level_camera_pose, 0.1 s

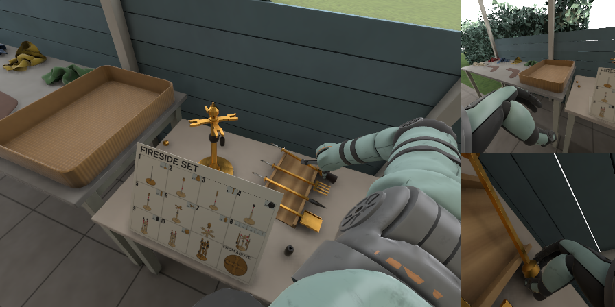R 413 674 537, 18 98 -10, 52 -1 86, 23, tips 12 21 104, 20 56 105, 5 56 105. L -548 381 27, 57 76 31, 48 0 -87, 46, tips 13 -10 105, 18 -68 105, 3 -69 105. Base. Head -39 44. Camera 703, 4 73 68, 100 -5 0
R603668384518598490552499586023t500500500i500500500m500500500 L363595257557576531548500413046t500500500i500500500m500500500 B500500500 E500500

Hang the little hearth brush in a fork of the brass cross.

R603666384518598490552500586008t502521493i498487496m500490497 L363595257557576531548500413047i500501500
